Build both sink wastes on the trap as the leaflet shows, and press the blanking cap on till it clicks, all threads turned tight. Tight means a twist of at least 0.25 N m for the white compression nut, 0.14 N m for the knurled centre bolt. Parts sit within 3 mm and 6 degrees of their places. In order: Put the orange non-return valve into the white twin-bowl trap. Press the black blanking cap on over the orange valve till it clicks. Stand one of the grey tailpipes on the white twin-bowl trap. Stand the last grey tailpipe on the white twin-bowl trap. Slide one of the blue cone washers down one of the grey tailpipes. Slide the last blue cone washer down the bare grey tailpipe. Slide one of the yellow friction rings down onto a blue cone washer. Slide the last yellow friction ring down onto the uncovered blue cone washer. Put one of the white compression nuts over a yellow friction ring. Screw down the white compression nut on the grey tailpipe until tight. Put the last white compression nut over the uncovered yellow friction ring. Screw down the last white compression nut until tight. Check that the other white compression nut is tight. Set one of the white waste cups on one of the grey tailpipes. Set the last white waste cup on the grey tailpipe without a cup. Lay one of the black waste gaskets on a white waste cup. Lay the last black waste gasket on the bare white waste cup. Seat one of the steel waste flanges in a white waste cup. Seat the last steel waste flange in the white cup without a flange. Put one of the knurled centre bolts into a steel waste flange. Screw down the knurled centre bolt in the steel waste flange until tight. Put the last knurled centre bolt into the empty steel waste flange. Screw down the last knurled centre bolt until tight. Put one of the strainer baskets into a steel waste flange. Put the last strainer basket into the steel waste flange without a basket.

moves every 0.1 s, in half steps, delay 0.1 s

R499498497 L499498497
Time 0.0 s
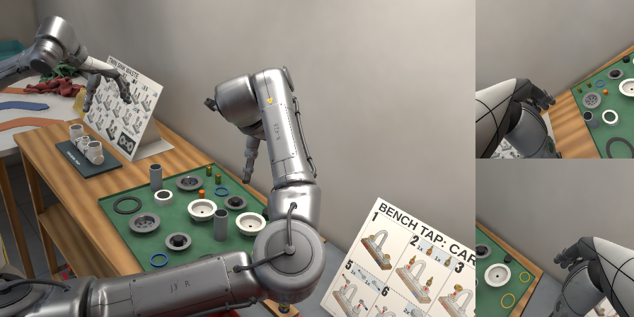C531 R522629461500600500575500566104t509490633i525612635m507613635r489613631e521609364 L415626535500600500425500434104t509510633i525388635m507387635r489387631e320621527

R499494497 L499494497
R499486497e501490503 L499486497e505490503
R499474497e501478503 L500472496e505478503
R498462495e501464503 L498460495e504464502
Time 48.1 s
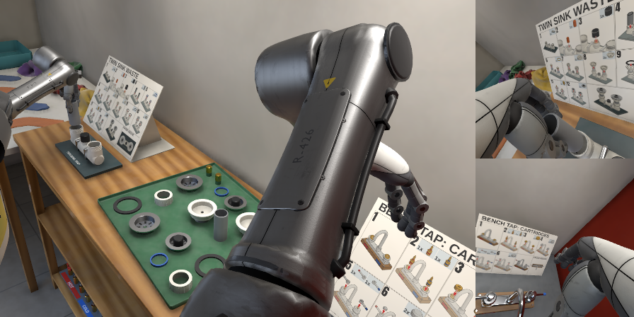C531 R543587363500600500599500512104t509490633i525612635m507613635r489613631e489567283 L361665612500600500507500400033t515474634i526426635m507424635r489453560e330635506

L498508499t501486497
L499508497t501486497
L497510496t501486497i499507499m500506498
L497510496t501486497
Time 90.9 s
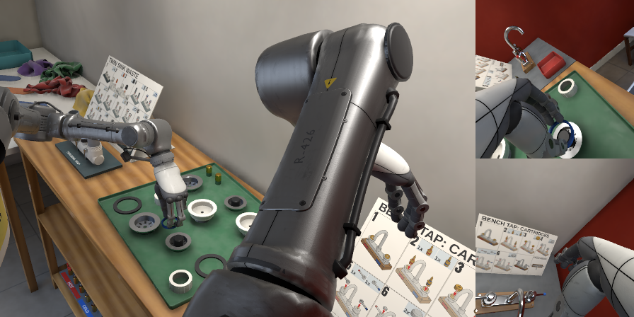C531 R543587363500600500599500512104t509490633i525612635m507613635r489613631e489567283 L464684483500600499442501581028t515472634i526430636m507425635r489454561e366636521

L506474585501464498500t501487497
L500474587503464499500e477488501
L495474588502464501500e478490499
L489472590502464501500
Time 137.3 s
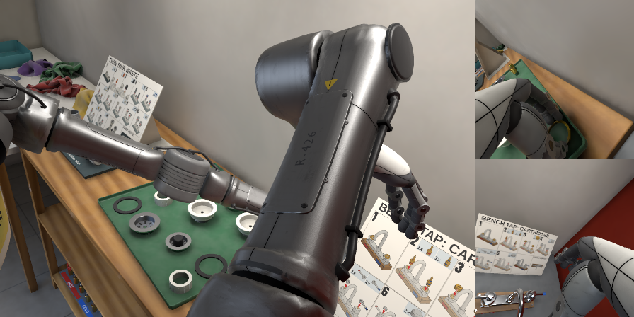C531 R543587362500600500599500512104t509490633i525612635m507613635r489613631e488566283 L549704491500600500538500407033t514474634i525427636m507423636r489456571e474627449

Lt501495500
Lt501495500
Lt500497499i500504499m500503499
Lt501493498i500506499m500505499r500500498
Lt501492498r500500497
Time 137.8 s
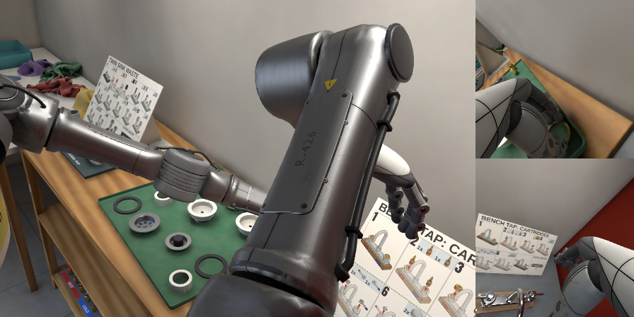C531 R543587362500600500599500512104t509490633i525612635m507613635r489613631e488566283 L549703491500600500538500407030t515472635i525428636m507423636r489456571e474627449

Lt501491498i500504499m500504499r500500497
Lt501489498i499504499m500505498r500500497
Lt501489497r500500497
hold
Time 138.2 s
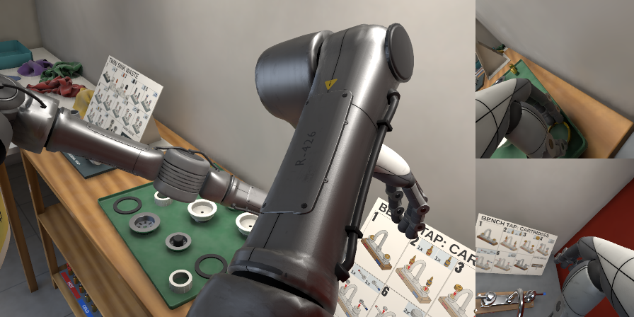C531 R543587362500600500599500512104t509490633i525612635m507613635r489613631e488566283 L549703491500600501538501407028t515472634i526431635m507425635r489456567e474627449

Lt501489497r500500497
Le495506513
L488490498t501489498r500499497e487512541
L487474499e482516558
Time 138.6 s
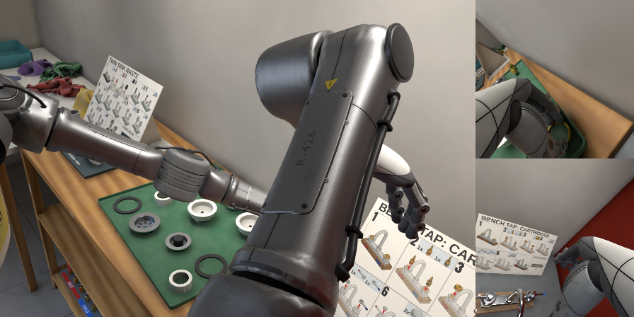C531 R543587362500600500599500512104t509490633i525612635m507613635r489613631e488566283 L549703491500600501538501407028t515472634i525431635m507424635r489456564e474627450

L486450508e479512568
L481434517t500496499i500502500m500502500r500499498e479504571
L471428537497504501500t499506502i501498501m500498502r500501509e472498585
L469440544t499503502i501501501m500501502e474494572
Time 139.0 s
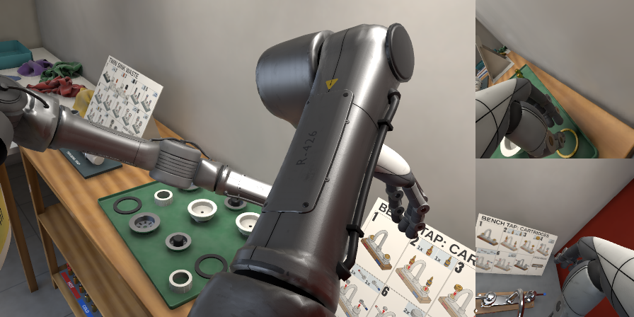C531 R543587362500600500599500512104t509490633i525612635m507613635r489613631e488566283 L548693493500600501538501407013t517461632i525436634m507430634r489455562e469631466

L479468530t500501502i501502501m500503501e489492533
Lt500497500i500504500m500505500
Lt501495500i500505500m500506500
Lt501496500i500505500m500505500
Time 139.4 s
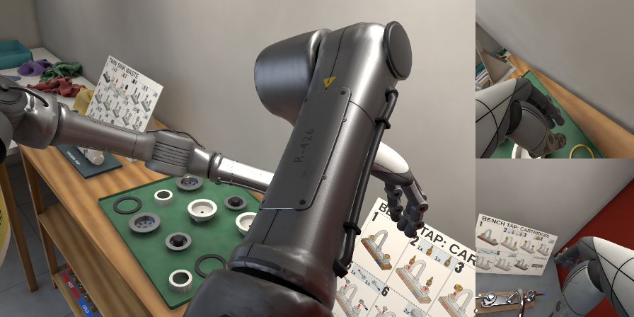C531 R543587363500600500599500512104t509490633i525612635m507613635r489613631e488566283 L545688498500600500536500407012t516463634i526438635m507432635r489456571e464631476

Lt501496500i500505500m500505500
Lt501496500i500505500m500506500
Lt500501500i500501500m500501500
L496490500t499506500i500492500m500496500
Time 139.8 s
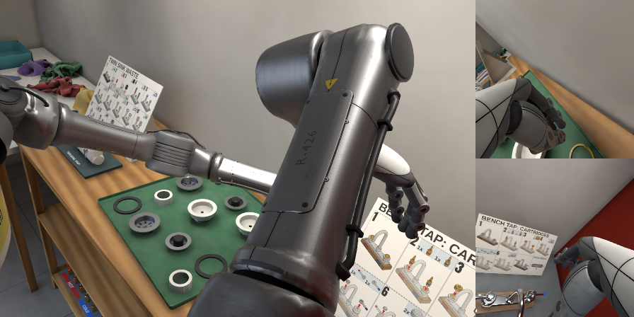C531 R543587362500600500599500512104t509490633i525612635m507613635r489613631e488566283 L545688498500600500536500407001t517458634i526443636m507439636r489456571e465631476

L496478500501502498500t498510500i500488500m500491500
L496476498501510498500t498511500i500486500m500489500
L496484498500518500500t498511500i500487500m500489500
L496492498499526502500t498511500i500488500m500489500
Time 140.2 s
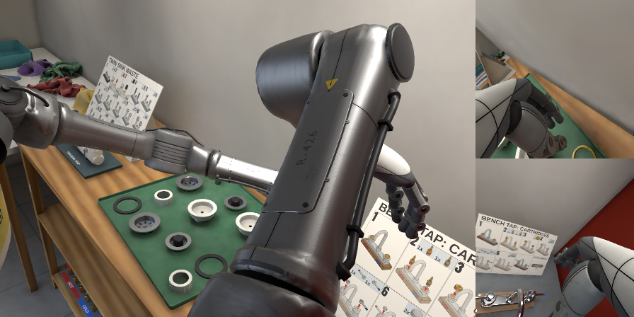C531 R543587362500600500599500512104t509490633i525612635m507613635r489613631e488566283 L545685498500600500532500405023t515469634i526431636m507429635r489456571e463630479

L496496498500530500500i500491500m500492500
L496496498500534500500t499505500
L497498496500536500500
L496496498500536500500
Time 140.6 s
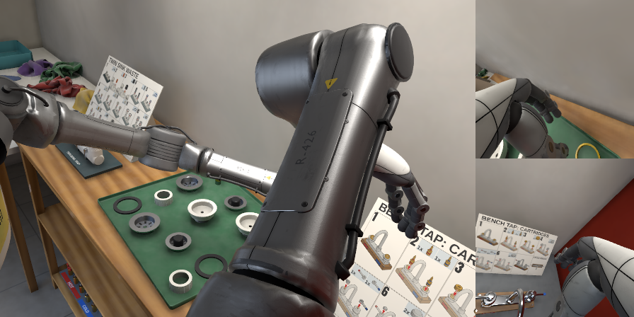C531 R543587362500600500599500512104t509490633i525612635m507613635r489613631e488566283 L545684498499600500509500400042t514478634i526420636m507420636r489456571e459632485

L497498496498538499500
L497498496498538499500e477496533
L497498496500536500500
L496498498500536500500
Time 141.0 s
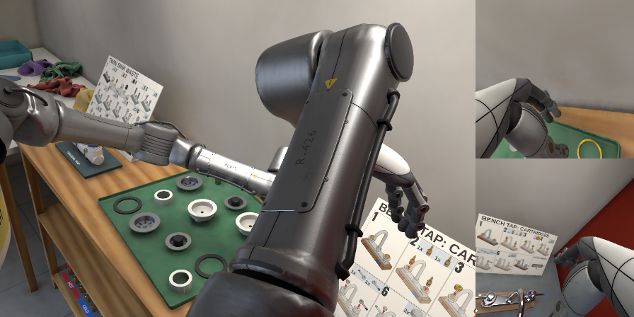C531 R543587362500600500599500512104t509490633i525612635m507613635r489613631e488566283 L545684497500600500482500402043t514479634i526420636m507420636r489456571e453633492

L499498497498536499500
L499496497499536497500
L497496496498538499500
L497496496500538500500
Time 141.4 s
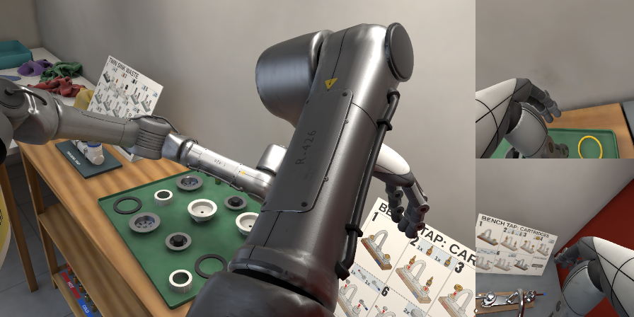C531 R543587362500600500599500512104t509490633i525612635m507613635r489613631e488566283 L545684497500600501457500410043t514479634i526420636m507420636r489456571e448632499

L499496497500536500500e482486524
L497498496498536499500
L497498496498536499500
L497498496498536499500
